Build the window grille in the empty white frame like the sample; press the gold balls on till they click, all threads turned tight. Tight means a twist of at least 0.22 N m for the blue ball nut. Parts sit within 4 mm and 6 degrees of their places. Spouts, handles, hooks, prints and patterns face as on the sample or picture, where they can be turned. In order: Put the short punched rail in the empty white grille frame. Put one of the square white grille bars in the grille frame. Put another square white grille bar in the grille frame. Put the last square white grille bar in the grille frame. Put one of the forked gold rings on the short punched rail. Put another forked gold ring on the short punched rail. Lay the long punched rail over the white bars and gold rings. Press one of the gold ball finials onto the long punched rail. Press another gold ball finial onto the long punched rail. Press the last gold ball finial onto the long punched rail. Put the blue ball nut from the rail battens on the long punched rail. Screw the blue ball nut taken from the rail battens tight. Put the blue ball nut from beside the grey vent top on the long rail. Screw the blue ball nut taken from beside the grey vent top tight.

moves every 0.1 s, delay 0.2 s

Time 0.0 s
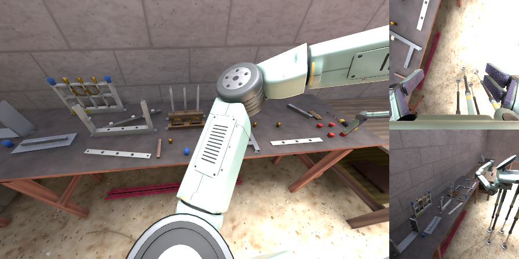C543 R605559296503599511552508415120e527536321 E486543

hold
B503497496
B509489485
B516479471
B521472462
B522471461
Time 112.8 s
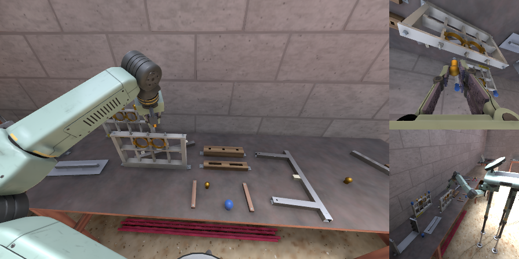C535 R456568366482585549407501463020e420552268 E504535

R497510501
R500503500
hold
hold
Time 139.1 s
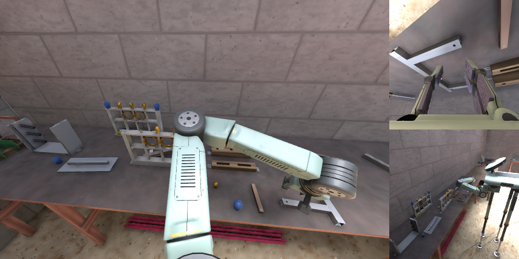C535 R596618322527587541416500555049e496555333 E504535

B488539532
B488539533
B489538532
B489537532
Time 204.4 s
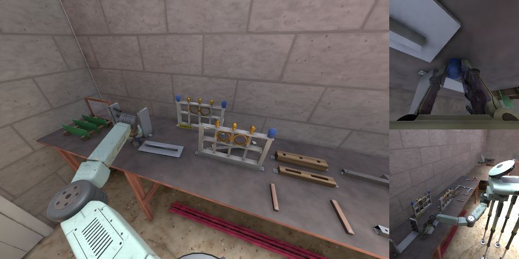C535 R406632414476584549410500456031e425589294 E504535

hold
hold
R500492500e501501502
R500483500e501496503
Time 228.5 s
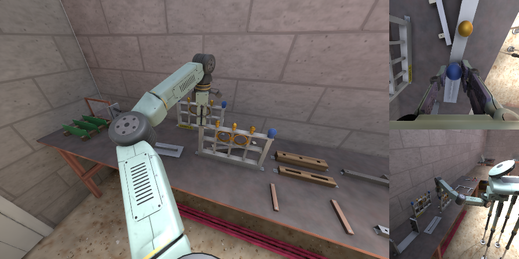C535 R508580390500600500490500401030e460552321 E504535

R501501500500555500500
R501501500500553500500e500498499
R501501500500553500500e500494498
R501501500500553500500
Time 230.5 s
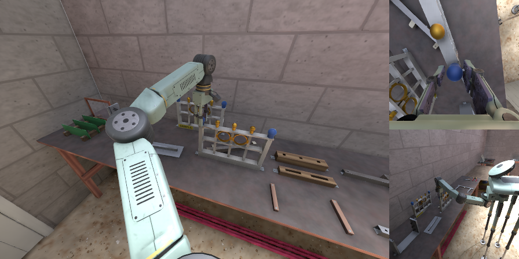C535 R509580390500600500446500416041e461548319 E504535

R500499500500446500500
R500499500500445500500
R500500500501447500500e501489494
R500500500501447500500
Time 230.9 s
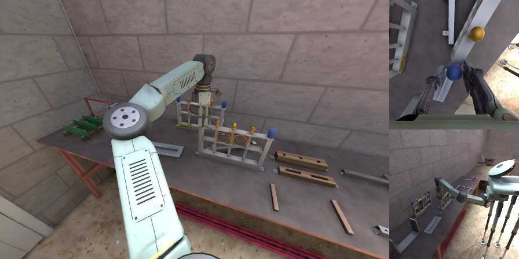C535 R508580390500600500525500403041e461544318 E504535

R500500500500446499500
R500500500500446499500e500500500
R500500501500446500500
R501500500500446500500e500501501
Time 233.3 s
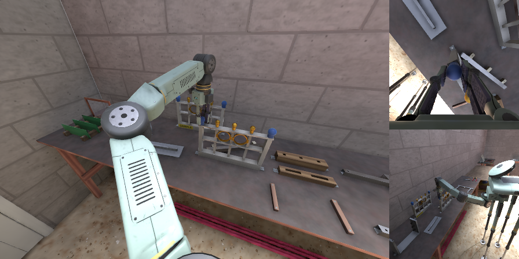C534 R509580389500600500579500561030e461543317 E504535

R500501502500555500500
R500501503500555500500
R500501503500555500500
R501501503500555500500
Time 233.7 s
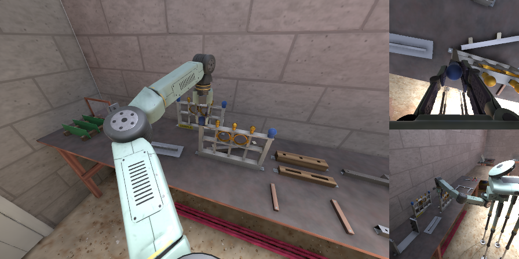C535 R509580389500600500599500485030e460547318 E504535

R501501502500555500500
R501501502500556500500
R502501502500554499500e500502501
R502501502500554499500e500498499
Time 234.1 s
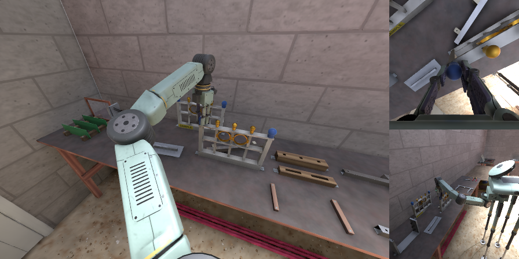C535 R508580389500600500557500418030e460550320 E504535

R502501501500555499500
R502501501500554500500
R502501501500555500500
R502501500500555500500e500496498
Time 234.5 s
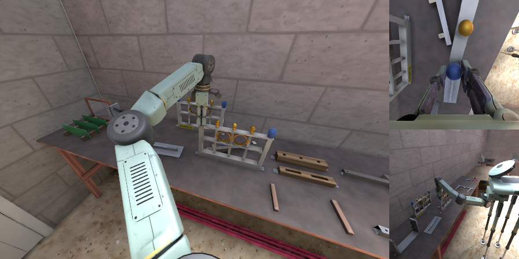C535 R508580390500600500480500402030e460550320 E504535

R502501500500554500500
R501501500500554500500
R501501500500554500500
R501501500500555500500
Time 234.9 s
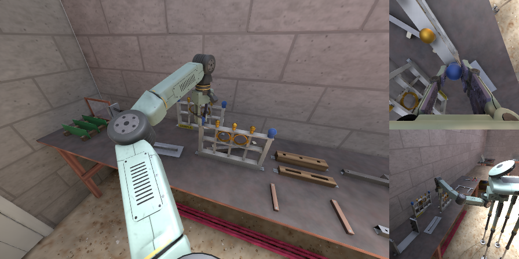C535 R508580390500600500415500447030e460550320 E504535

R501501499500554500500
R501501499500551500500
R500501499499531500500
R500501500499512500500
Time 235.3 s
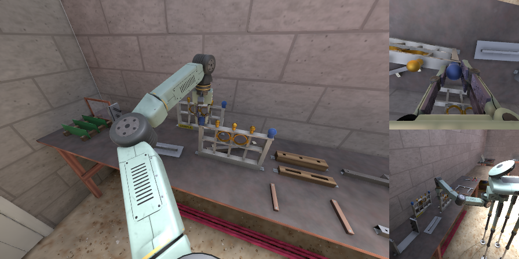C535 R509580390500600500403500524030e460553321 E504535

R500501500500502500500
hold
hold
R500501500500477500510e499486494
R500501500500455500500
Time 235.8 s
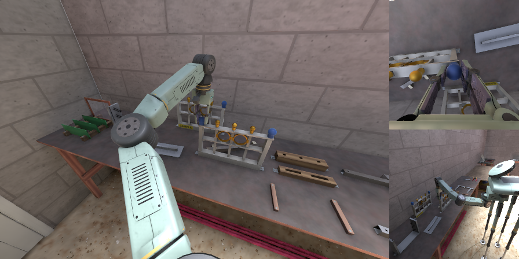C535 R509580390500600500410500543030e461554322 E504535

R500501500500446500500
R500500500500445500500
R499499500500446500500
R499499500500447500500
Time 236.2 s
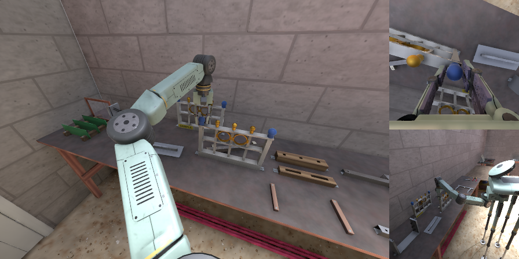C535 R509580390500600500400500502037e461549320 E504535

R500500500500447500500
R500500500500446500500
R500499500500445500500
R500500500500446500500
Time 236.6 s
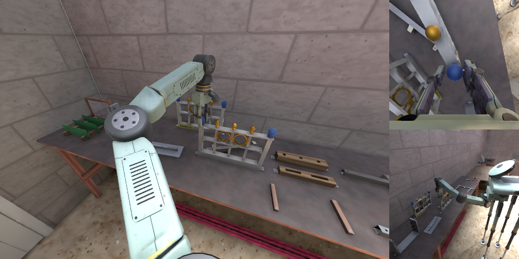C535 R509580390500600500437500422041e461546318 E504535

R500500500501445500500
R500500500501445500500
R500500500500446500500
R500500500500446500500e501495498
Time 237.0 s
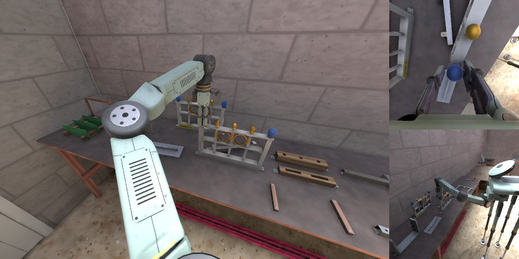C535 R509580390500600500504500400041e461542317 E504535

R500500500500446500500
R500500500500447499500e499502500
R500500500500446500500e499504501
R500500500500446500500
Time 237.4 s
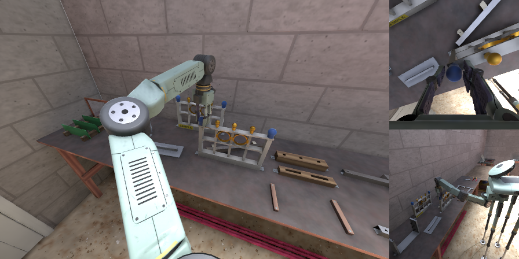C535 R509581390500600500581500442041e462540315 E504535

R500500500500446500500e499501501
R500500499500446500500
R500500500500446500500e500499499
R500500500500446500500e500503501
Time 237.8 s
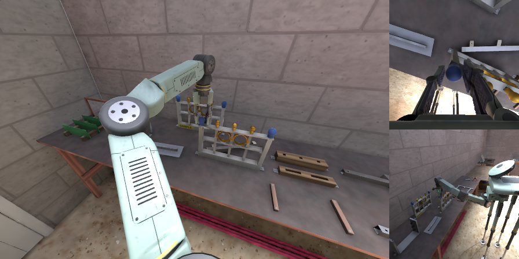C535 R509580390500600500600500509041e461540316 E504535

R500500500500446500500
R500500501500447500500e500501501
R500499500500446500500e500502502
R500500500500445500500
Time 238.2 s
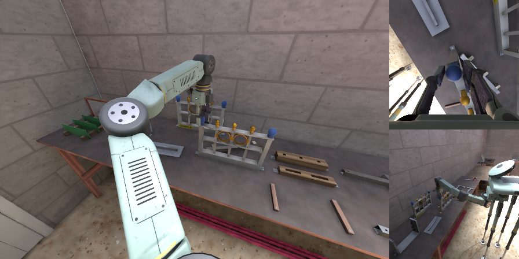C535 R509580390500600500554500584041e462540315 E504535

R500501500500445500500
R500500500500453500460
R500500500500491500500
R500500500500532500500
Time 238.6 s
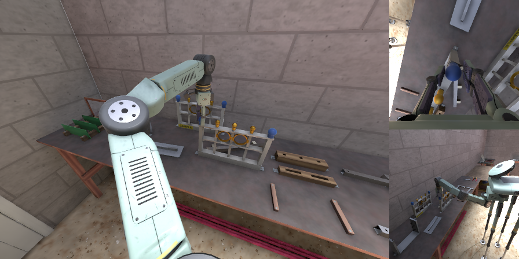C535 R509580390500600500477500597041e462539315 E504535

R500500500500551500500
R499500501500555500500
R499500501500555500500
R499500501500554500500
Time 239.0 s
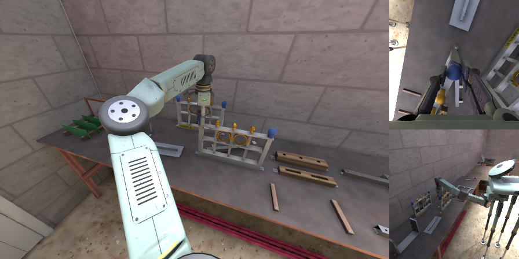C535 R509580390500600500490500600031e462540315 E504535

R499500502500554500500
R500500502500555500500
R500500502500554500500
R500500502500555500500
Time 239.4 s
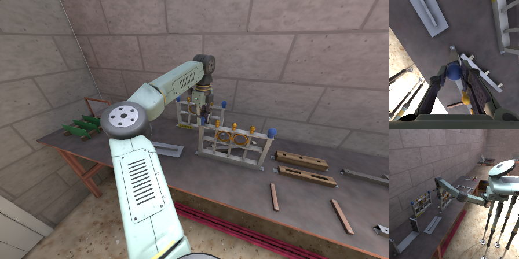C535 R509580389500600500573500569030e460544317 E504535

R500500502500555500500
R500500502500555500500
R500500502500554500500
R501500502500554500500
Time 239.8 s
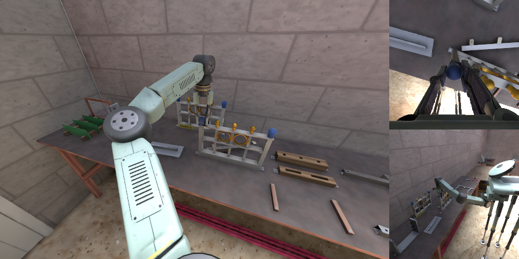C535 R509580389500600500600500495030e460547319 E504535

R501500502500555500500
R501500502500555499500
R501500502500556499500e500501500
R501500501500555499500
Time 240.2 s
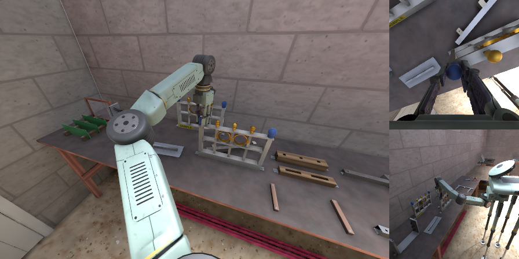C535 R508580389500600499573500432030e460550320 E504535

R502500501500554500500
R502500501500554500500
R502500501500555499500e500498499
R501500500500555499500e500494498
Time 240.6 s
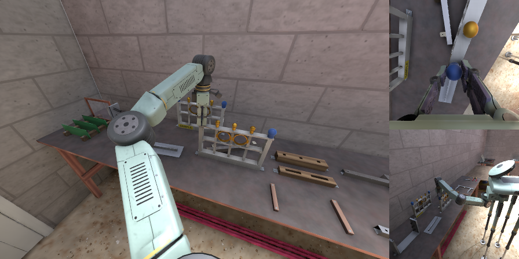C535 R508581390500600500490500400030e460551320 E504535

R501500500500554500500
R501500500500556500500
R501500500500555500500e501502502
R501500500500555500500e500495498
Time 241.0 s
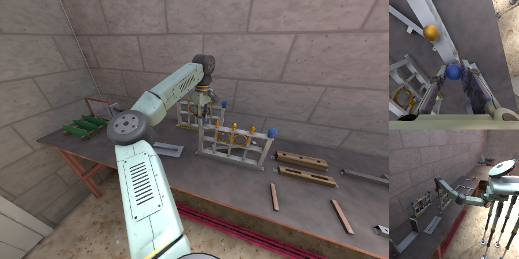C535 R508580390500600500421500439030e460551320 E504535

R501500500500555500500
R501500500500551500500
R500500500500531500500
R500500500500512500500
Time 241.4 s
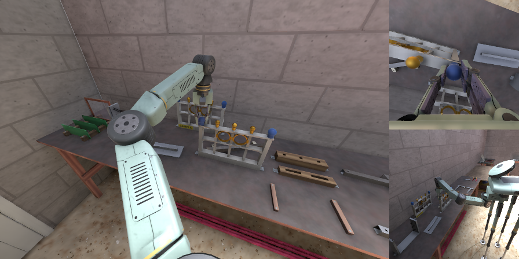C535 R509581390500600500401500516030e460551320 E504535

hold
hold
R500500500500478500510
R500500500500457500500
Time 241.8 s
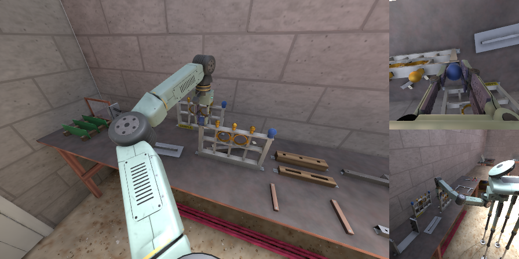C535 R509581390500600500410500543030e460552321 E504535

R500500500500451500500
R500500500500450500500
R500500500500449500500
R500500500500449500500
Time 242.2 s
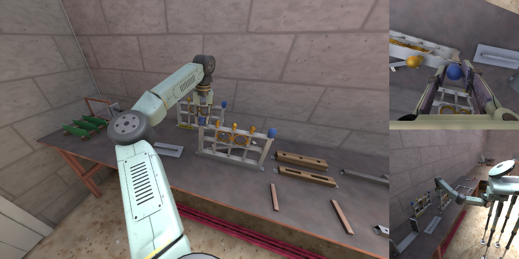C535 R509581390500600500400500495040e460550320 E504535

R499500500500449500500
R499500500500450500500e500490495
R500500500500451500500
R500499500500450500500
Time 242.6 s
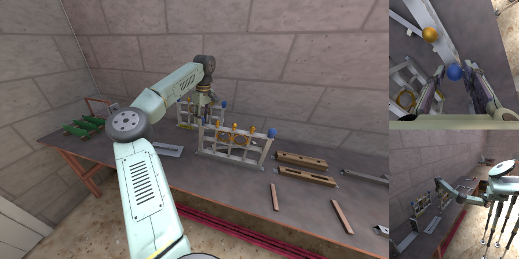C535 R509581390500600500425500434040e460547319 E504535

R500500500500451500500
R500500500500456500460
R500500500500492500500
R500500500500530500500
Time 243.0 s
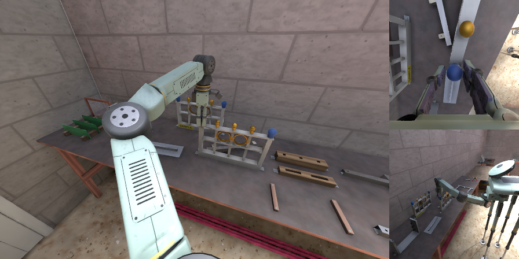C535 R509581390500600500491500400040e461543317 E504535

R501501500500548500500
R501501501500550500500
R500501501500551499500
R500501501500551499500
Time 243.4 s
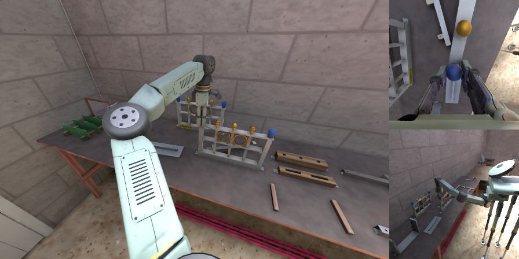C535 R509581390500600500477499403031e461545318 E504535

R500501501500551500500
R500501501501552500500
R500501501501551500500
R500501501500550500500
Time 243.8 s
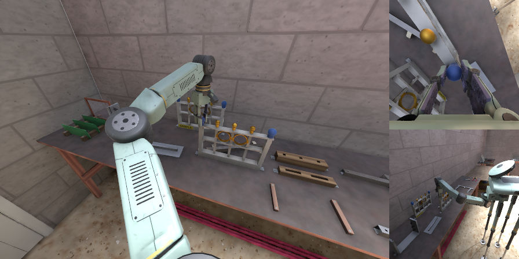C535 R509581390500600499416500445030e460548319 E504535

R500501501500551500500
R500501501500548500500
R500501501500531500500
R500500501500512500500
